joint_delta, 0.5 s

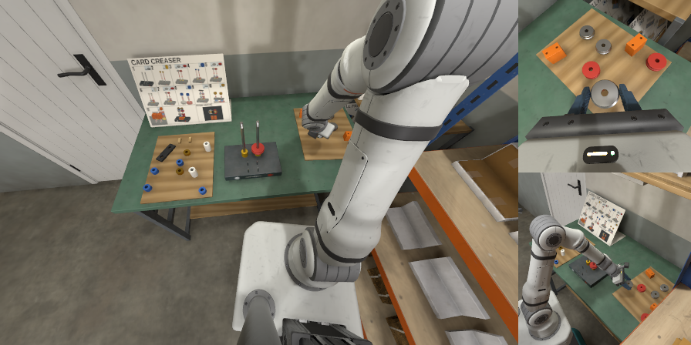R joints -4 16 132 -90 24 -58, 552 -56 112, 52 -37 -77, -58 -82 0, 54. Torso joints 449. Base. Camera -8 156 646, 53 5 -85, 9 -100 0

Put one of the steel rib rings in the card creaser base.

R348406471786630318490 B500500500
